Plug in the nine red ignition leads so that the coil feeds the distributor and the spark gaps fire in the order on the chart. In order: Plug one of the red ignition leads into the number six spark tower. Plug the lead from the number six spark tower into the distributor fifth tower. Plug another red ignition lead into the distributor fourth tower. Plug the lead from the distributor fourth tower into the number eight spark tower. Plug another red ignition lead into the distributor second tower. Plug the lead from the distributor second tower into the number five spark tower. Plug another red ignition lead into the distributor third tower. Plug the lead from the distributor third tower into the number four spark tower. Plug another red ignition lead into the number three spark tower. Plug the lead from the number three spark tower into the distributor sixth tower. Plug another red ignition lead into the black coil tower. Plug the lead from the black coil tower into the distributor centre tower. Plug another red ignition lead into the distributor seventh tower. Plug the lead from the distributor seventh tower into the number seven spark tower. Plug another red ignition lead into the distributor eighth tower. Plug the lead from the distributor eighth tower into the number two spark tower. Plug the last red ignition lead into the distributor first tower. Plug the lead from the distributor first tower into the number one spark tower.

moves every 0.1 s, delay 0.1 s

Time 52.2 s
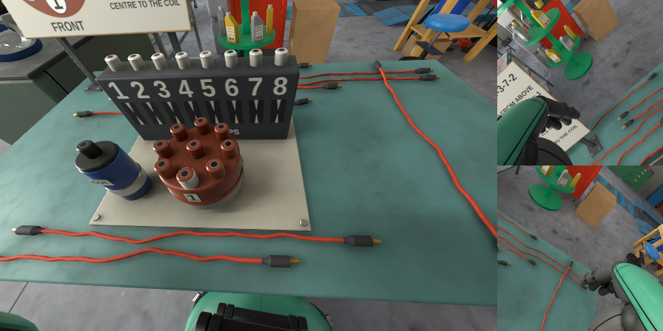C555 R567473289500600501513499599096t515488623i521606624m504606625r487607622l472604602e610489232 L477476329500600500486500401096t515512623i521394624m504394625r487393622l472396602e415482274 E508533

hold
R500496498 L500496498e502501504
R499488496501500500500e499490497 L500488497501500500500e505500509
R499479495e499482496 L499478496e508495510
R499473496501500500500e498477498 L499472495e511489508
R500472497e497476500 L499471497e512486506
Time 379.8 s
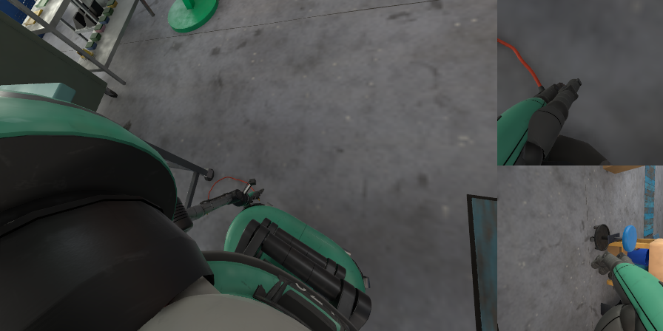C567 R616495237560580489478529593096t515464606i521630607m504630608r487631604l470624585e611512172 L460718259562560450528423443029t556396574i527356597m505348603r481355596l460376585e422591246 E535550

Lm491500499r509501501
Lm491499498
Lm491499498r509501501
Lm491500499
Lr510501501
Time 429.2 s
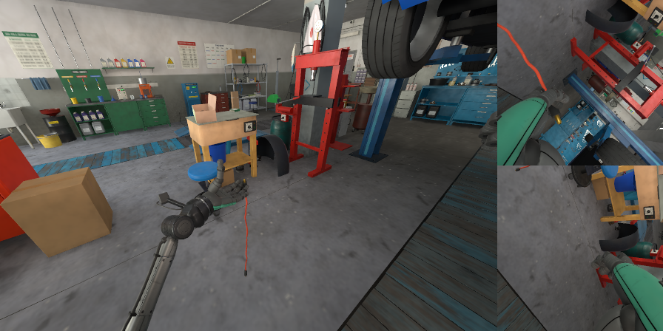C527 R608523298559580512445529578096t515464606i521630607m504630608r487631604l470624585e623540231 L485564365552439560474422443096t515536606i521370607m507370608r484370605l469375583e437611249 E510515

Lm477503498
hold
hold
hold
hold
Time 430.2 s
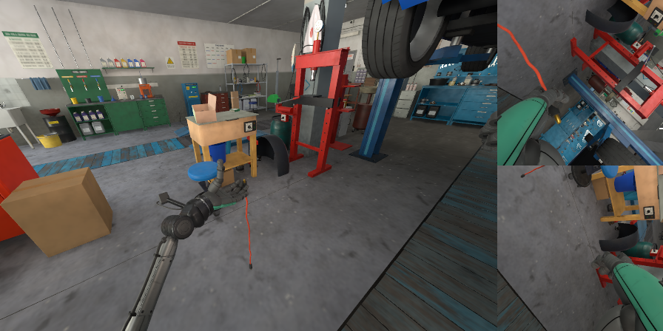C527 R608523298559580512445529578096t515464606i521630607m504630608r487631604l470624585e623540231 L485563365552439560474422443096t515536606i521370607m507370608r484369604l469375583e437611249 E510515

hold
Lr525505500
hold
hold
hold
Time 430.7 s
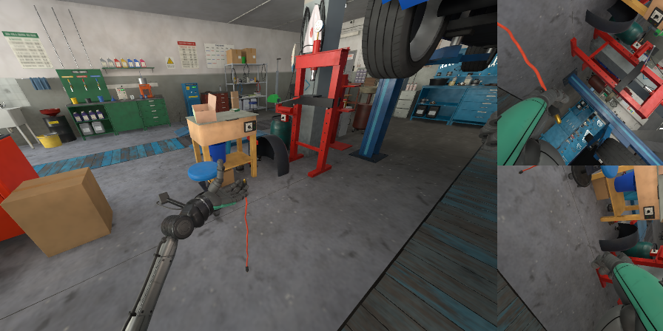C527 R608523298559580512445529578096t515464606i521630607m504630608r487631604l470624585e623540231 L485563365552439560474422443096t515536606i521370607m507369608r484369605l469375583e437611249 E510515

hold
hold
hold
hold
hold
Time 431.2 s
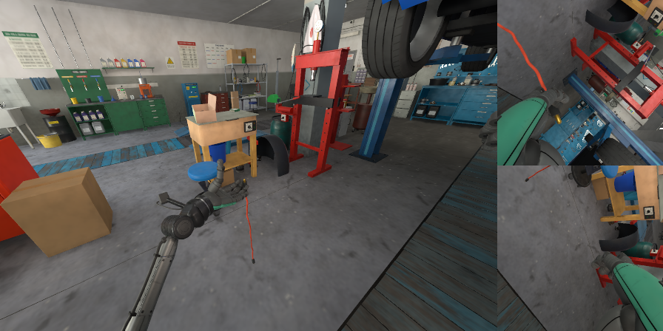C527 R608523298559580512445529578096t515464606i521630607m504630608r487631604l470624585e623540231 L485563365552439560474422443096t515536606i521370607m507369608r484369605l469375583e437611249 E510515

Lm477504499
hold
Lr524505499
hold
hold
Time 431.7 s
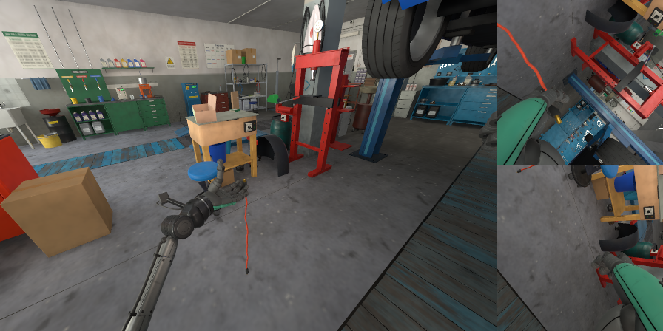C527 R608523298559580512445529578096t515464606i521630607m504630608r487631604l470624585e623540231 L485563365552439560474422443096t515536606i521370607m507370608r484369605l469375583e437611249 E510515

hold
hold
hold
hold
Lm477503498r524504498
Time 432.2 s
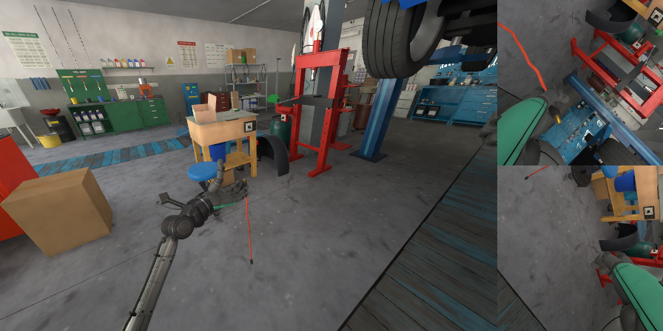C527 R608523298559580512445529578096t515464606i521630607m504630608r487631604l470624585e623540231 L485563365552439560474422443096t515536606i521370607m507370608r484370605l469375583e437611249 E510515

hold
hold
hold
L498489499
L495477498501499500500
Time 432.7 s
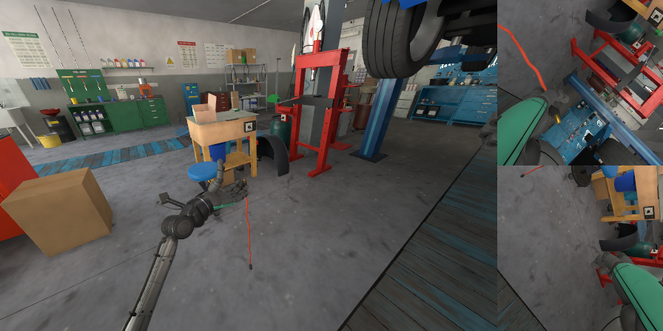C527 R608523298559580512445529578096t515464606i521630607m504630608r487631604l470624585e623540231 L485563365552439560474422443096t515536606i521370607m507370608r484369604l469375583e437611249 E510515

L493463497502499501500r525505500
L491455496502500501500e499493521
L490449496502500501500e497490526
L490449496502500501500e498488528
L490449497502500501500e498485529
